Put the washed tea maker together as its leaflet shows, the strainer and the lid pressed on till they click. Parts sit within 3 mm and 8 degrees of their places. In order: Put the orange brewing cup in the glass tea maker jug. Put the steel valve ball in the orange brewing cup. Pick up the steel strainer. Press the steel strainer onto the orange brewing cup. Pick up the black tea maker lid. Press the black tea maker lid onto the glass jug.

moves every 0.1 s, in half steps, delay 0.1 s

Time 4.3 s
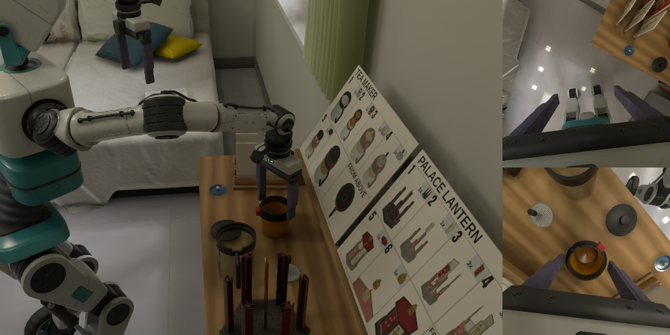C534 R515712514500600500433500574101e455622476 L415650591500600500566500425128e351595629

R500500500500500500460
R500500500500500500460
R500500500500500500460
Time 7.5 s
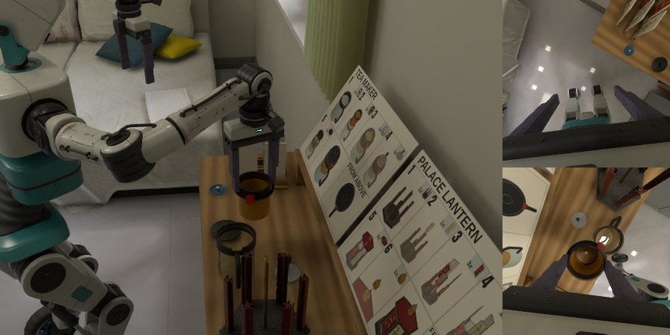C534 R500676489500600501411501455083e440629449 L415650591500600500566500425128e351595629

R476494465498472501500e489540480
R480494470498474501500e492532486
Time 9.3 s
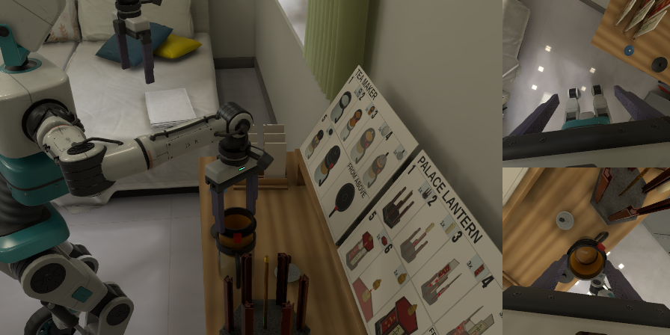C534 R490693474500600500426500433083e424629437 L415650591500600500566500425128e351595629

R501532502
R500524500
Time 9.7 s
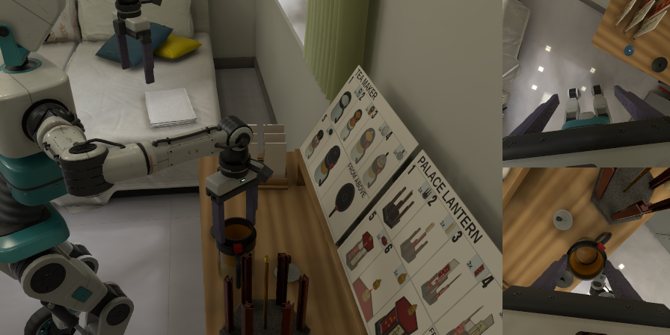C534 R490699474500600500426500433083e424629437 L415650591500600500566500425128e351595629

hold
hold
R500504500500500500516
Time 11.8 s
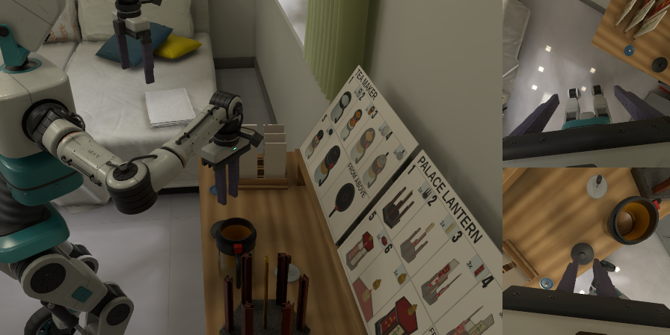C534 R483700508500600500440499420032e441646446 L415650591500600500566500425128e351595629

R481530594502464499500
R481532594500464500500e541552570
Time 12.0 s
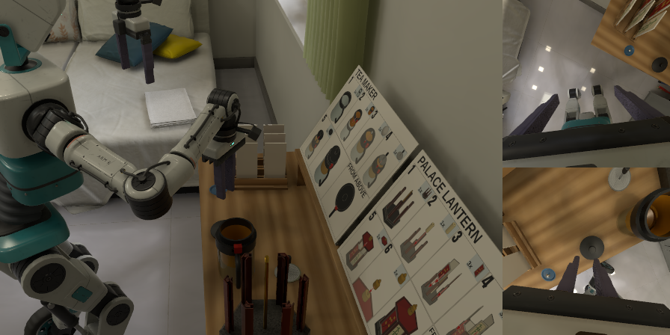C534 R480704522500600500454500411032e449659457 L415650591500600500566500425128e351595629

R481532594500464500500e537532571
R483530593502464499500e533520570
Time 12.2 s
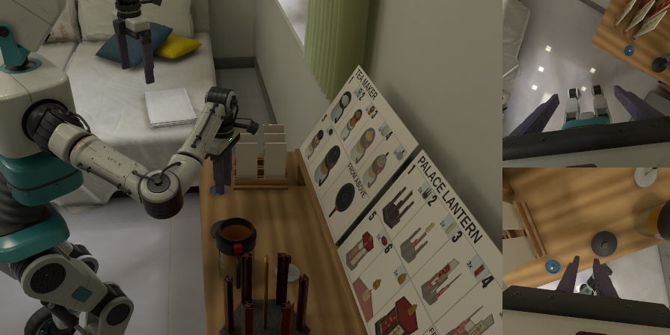C534 R479707530500600500464500407032e451661461 L415650591500600500566500425128e351595629

R481532594502464499500e528514569
R483532591502464499500e525512570
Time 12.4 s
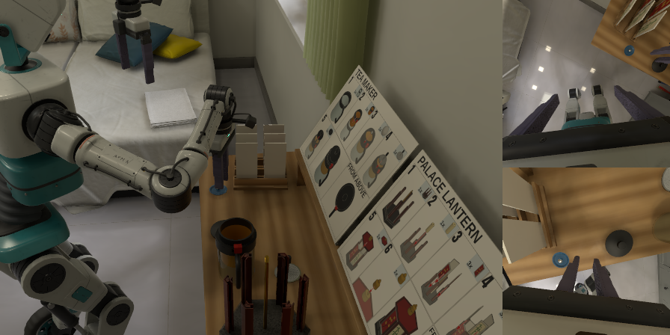C534 R477710540500600500478500403032e455664470 L415650591500600500566500425128e351595629

R483530585500466500500e519518572
R487524570502472499500e512518561
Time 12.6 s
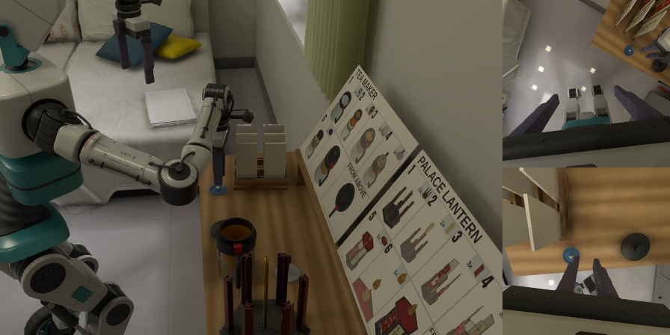C534 R474714552500600499495499400032e459667482 L415650591500600500566500425128e351595629

R490516550502480499500e507512542
R494508526
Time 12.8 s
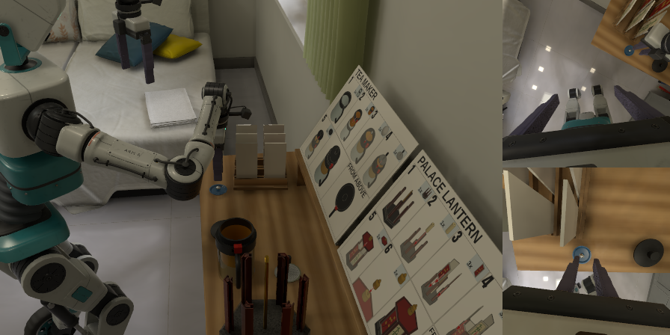C534 R474716557499600500501500400032e459668485 L415650591500600500566500425128e351595629

hold
hold
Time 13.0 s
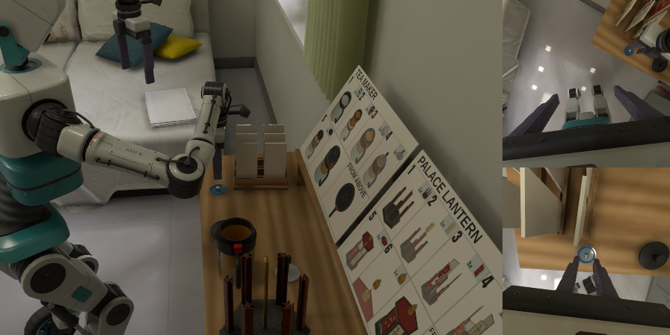C534 R473717560500600500504500400032e460668488 L415650591500600500566500425128e351595629

hold
hold
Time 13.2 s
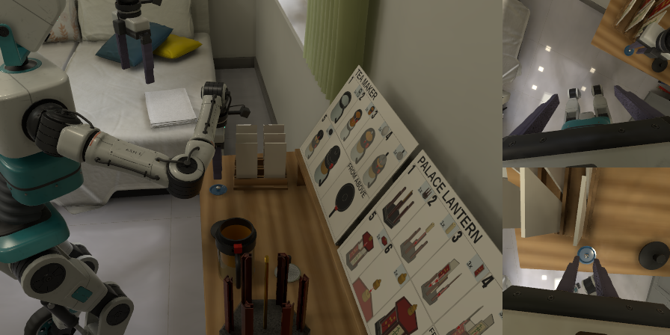C534 R473717559500600500503500400032e460668488 L415650591500600500566500425128e351595629

R499518498
R499538498
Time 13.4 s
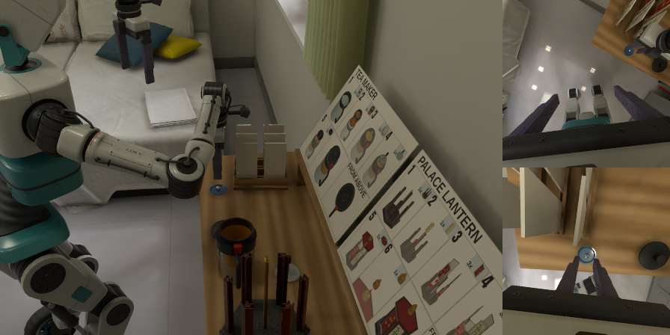C534 R473717559500600500503500400032e460668488 L415650591500600500566500425128e351595629

R498546499
R499546498
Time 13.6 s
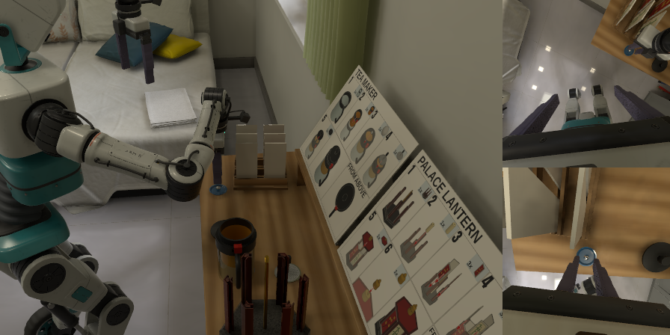C534 R473722559500600500503500400032e459670487 L415650591500600500566500425128e351595629

R500538500
R500528500
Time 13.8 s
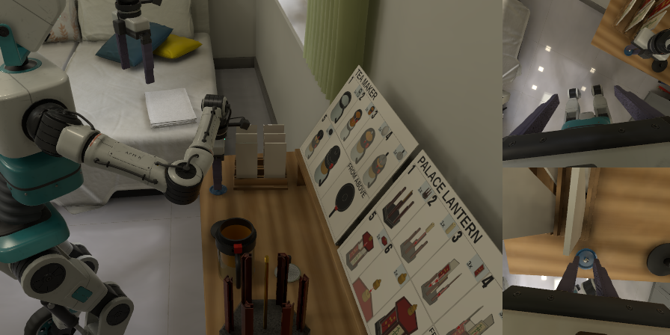C534 R473728559500600500503500400032e458672486 L415650591500600500566500425128e351595629

R500516500
hold
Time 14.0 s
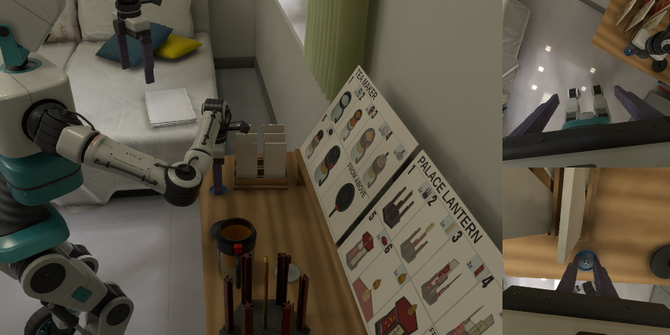C534 R473730559500600500503500400032e458673486 L415650591500600500566500425128e351595629

hold
R500500500500498500468
hold
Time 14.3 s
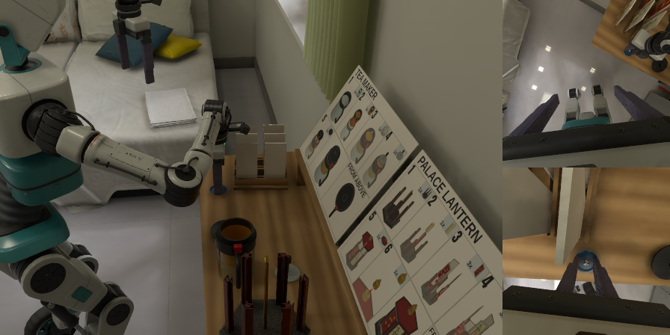C534 R473730559500600500503500400032e458673486 L415650591500600500566500425128e351595629

hold
hold
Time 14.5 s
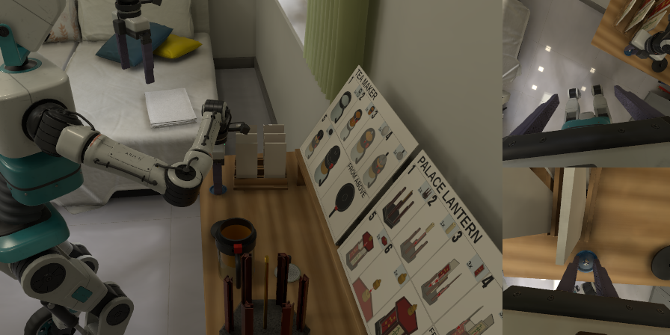C534 R473730559500600500504500400032e458673486 L415650591500600500566500425128e351595629

hold
hold
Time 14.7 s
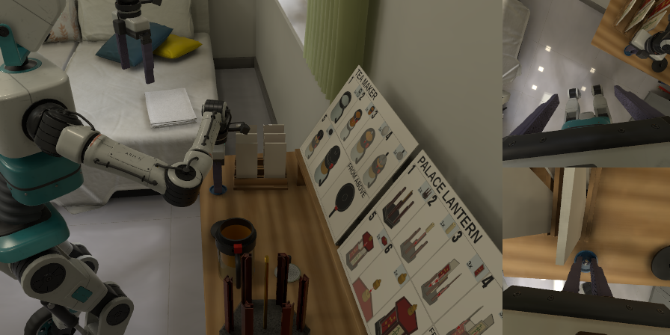C534 R473730559500600500504500400014e458673486 L415650591500600500566500425128e351595629

hold
hold
R499478496500502500500
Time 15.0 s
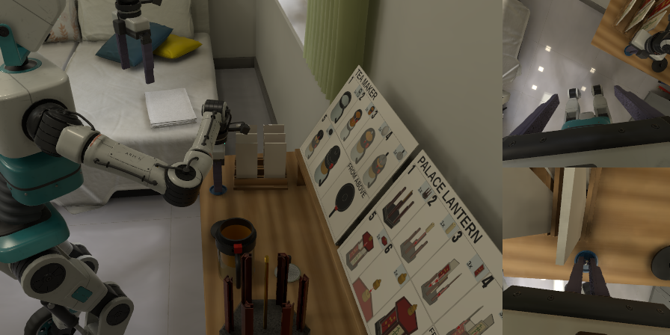C534 R473730559500600500504500400013e458673486 L415650591500600500566500425128e351595629

R501454489500506500500
R508438467500508500500
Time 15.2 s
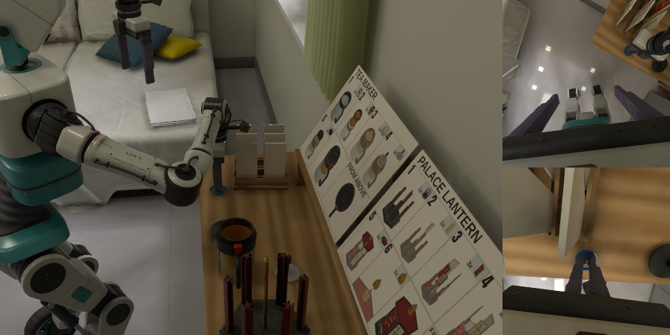C534 R473727558500600500503500400013e458672486 L415650591500600500566500425128e351595629

R512434443500510500500
R515438424500512500500
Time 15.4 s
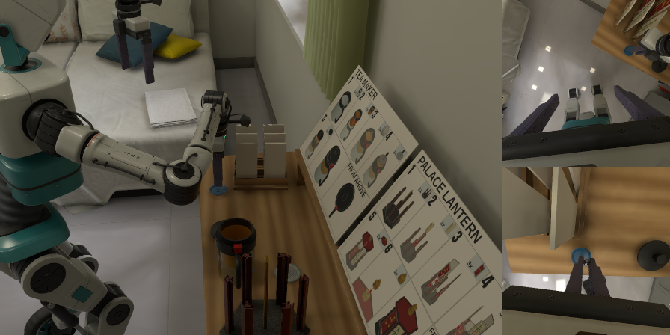C534 R475717552501600501498501400013e458667480 L415650591500600500566500425128e351595629

R517448413499514502500
R517454409499514502500
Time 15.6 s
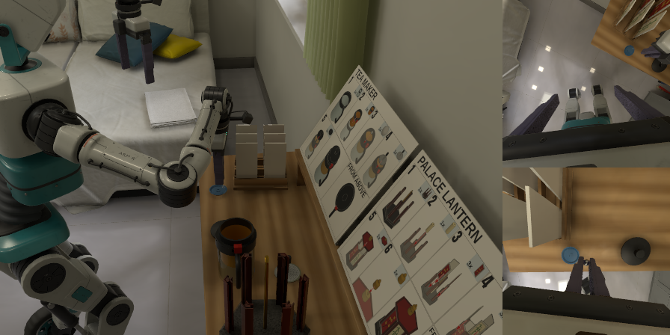C534 R476713545501600501494501400013e457665476 L415650591500600500566500425128e351595629

R517458409498512501500
R519460406498512501500
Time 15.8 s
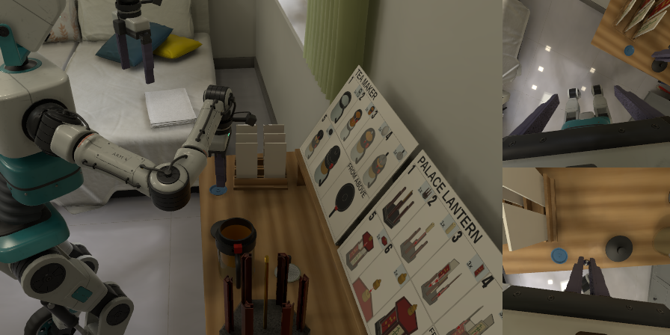C534 R478708534500600500489500401013e455661468 L415650591500600500566500425128e351595629

R519462406500514500500
R519462406500514500500
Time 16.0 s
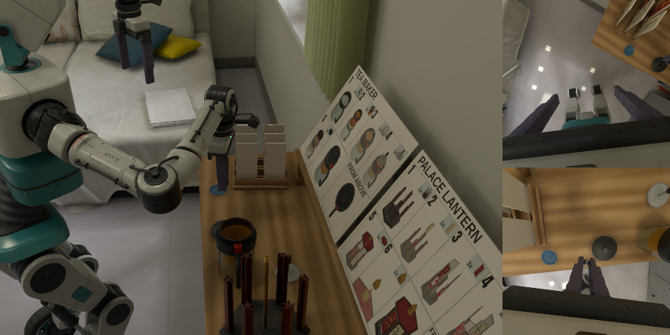C534 R480702521500600501483501402013e448654455 L415650591500600500566500425128e351595629

R519460406498512501500
R521460406498512501500
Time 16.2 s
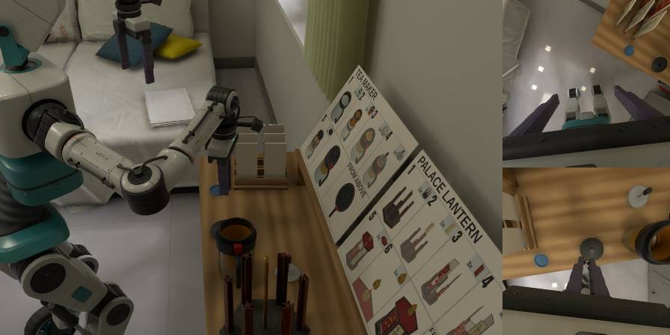C534 R482699513500600501479501402013e446651452 L415650591500600500566500425128e351595629

R521462406500512500500
R518462404500512500500
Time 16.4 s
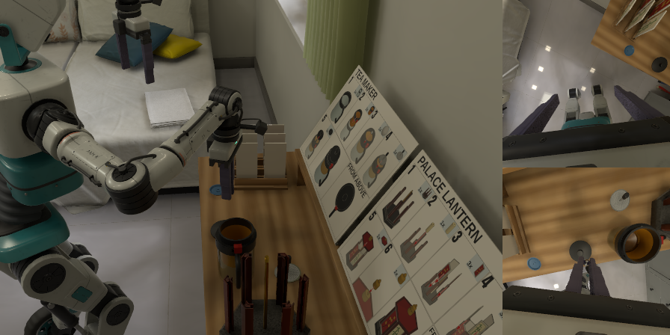C534 R484694503500600500474500403013e440646446 L415650591500600500566500425128e351595629

R518464404498514501500
R519472406498514501500e465478476
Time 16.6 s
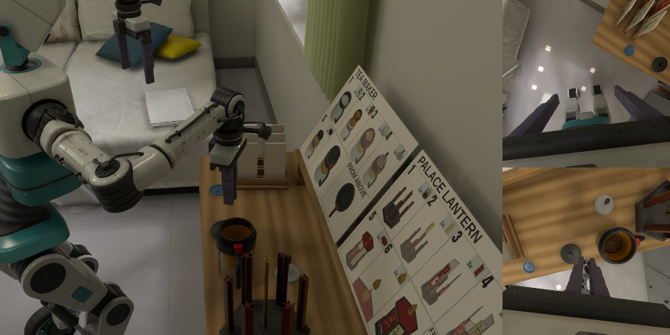C534 R486690492500600501470501405013e435641442 L415650591500600500566500425128e351595629

R518482412498512501500
R514498434498508501500
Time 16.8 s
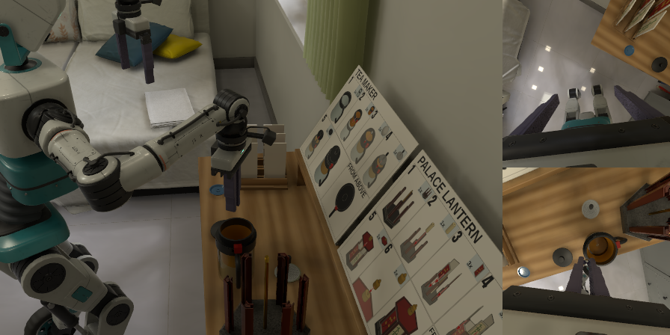C534 R489687479499600501464500407013e429637438 L415650591500600500566500425128e351595629

R508512459498506499500
R503512481
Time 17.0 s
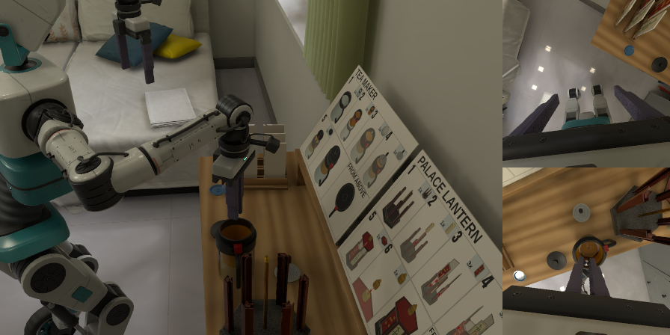C534 R490688475499600500462500407013e428637437 L415650591500600500566500425128e351595629

hold
hold
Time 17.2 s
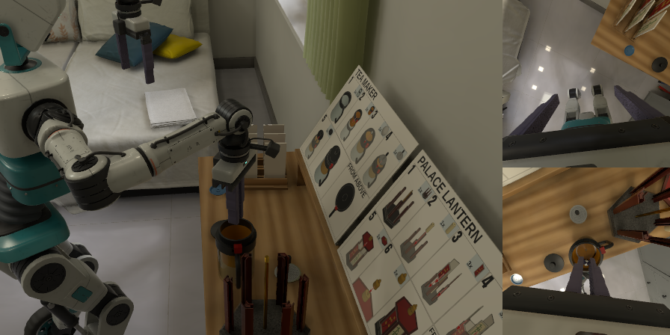C534 R490689473500600500461500408013e426636436 L415650591500600500566500425128e351595629

hold
R501522502
R501548502
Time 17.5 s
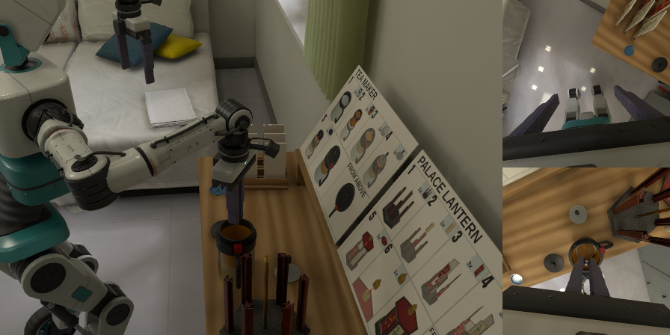C534 R490689474500600500461500408013e426636436 L415650591500600500566500425128e351595629

R502570499502500499500
R502582499
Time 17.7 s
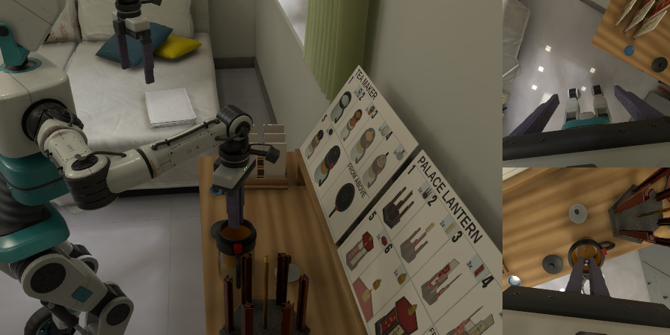C534 R490696474500600500461500408013e425635436 L415650591500600500566500425128e351595629

R500578500
R500566500500500500500
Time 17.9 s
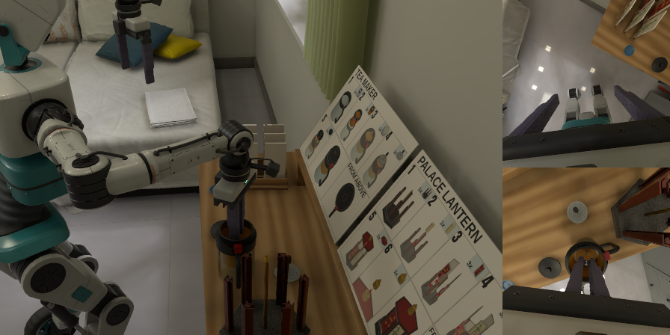C534 R490703474500600500461500408013e425635436 L415650591500600500566500425128e351595629

R500548500
R500534500
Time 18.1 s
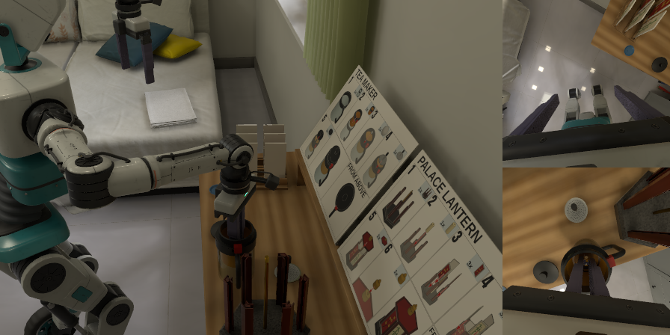C534 R490711474500600500461500408013e426635436 L415650591500600500566500425128e351595629

R498518501
hold
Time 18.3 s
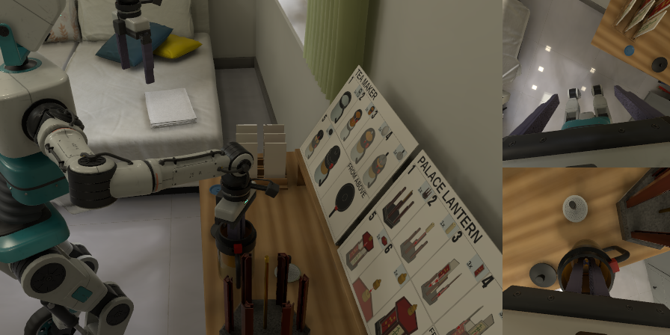C534 R490715474500600500461500408013e426636436 L415650591500600500566500425128e351595629

hold
hold
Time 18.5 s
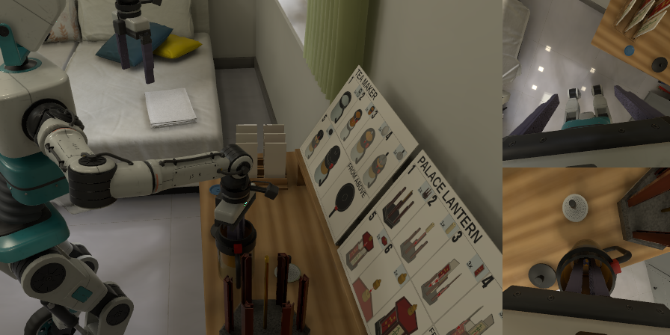C534 R490716474500600500461500408013e426635436 L415650591500600500566500425128e351595629

R502500499500500500510
hold
hold
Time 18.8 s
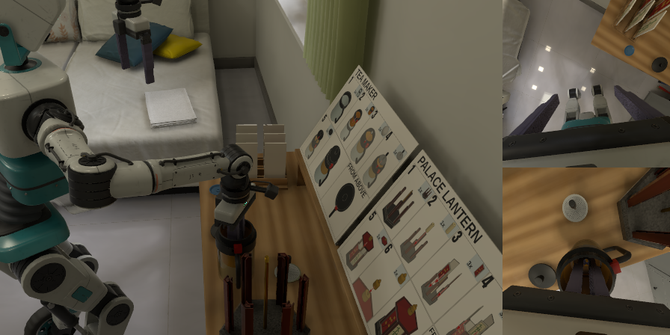C534 R490716474500600500461500408013e426636436 L415650591500600500566500425128e351595629

hold
hold
